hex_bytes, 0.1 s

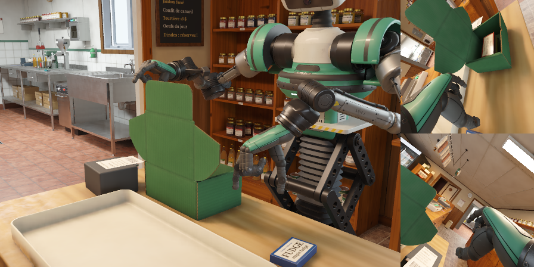R -170 132 1169, -51 65 -57, -43 -76 -48, 44, tips 15 6 124, 15 87 126, 6 43 74, -10 41 66, -21 39 59. L 122 295 790, -5 99 -15, 98 2 -21, 54, tips 15 0 124, 15 -94 126, 6 -44 74, -10 -40 66, -21 -39 60. Base. Camera 403, 0 22 97, 100 0 0

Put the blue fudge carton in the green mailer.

8008008008008008008B180080080080080080080080080080080080080080080075E90D8B98497389596EE800800800800800800800800800800800800800800800800800800
